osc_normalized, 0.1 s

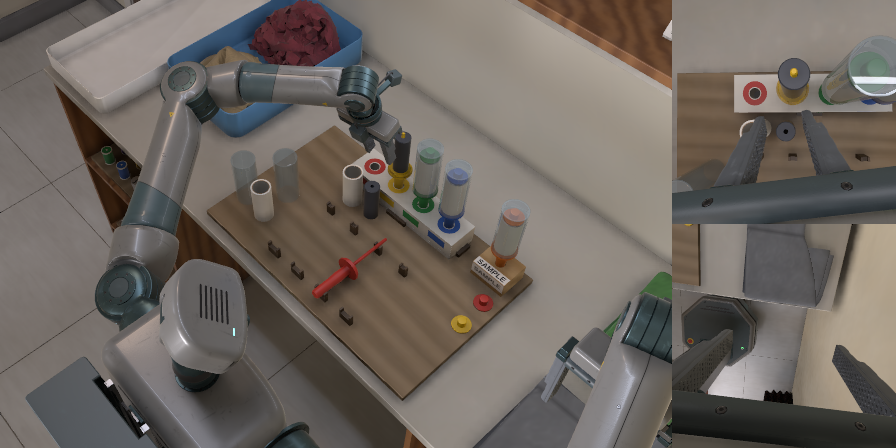R 379 -468 478, 0 0 -100, 0 -100 0, 128. L 693 243 220, 32 4 -95, 14 -99 1, 46. Base. Camera -145 -536 1461, 41 45 -80, 74 -67 0

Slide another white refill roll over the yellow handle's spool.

[0.000, 0.000, 0.000, 0.000, 0.000, 0.000, -1.00, -0.015, 0.042, -0.036, -0.005, 0.019, 0.106, 0.00, 0.000, 0.000, 0.000]
